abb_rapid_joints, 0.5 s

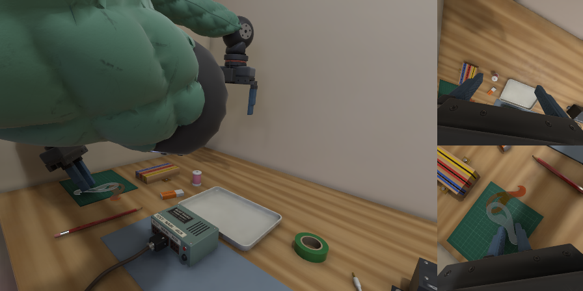R joints 74 -3 -96 81 -124 102 -42, 729 236 925, 27 -36 -89, -79 -61 0, 23. L joints 103 1 -127 44 126 -76 34, 1043 -22 1137, 0 0 -100, 0 -100 0, 110. Torso joints 802. Camera 434 -336 1207, 83 48 -27, 52 -85 6
T_ROB_R: MoveAbsJ [73.8,-2.7,-96.5,81.1,-123.7,102.1,-42.3], vmax, fine, tool0;
T_ROB_R: g_MoveTo 22.6;
T_ROB_L: MoveAbsJ [103.1,1.2,-126.5,43.8,125.8,-76.0,33.8], vmax, fine, tool0;
T_ROB_L: g_MoveTo 110.0;
Set_torso [802.2];

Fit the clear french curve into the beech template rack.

T_ROB_R: MoveAbsJ [73.5,-2.8,-96.8,80.7,-123.9,101.7,-42.2], vmax, fine, tool0;
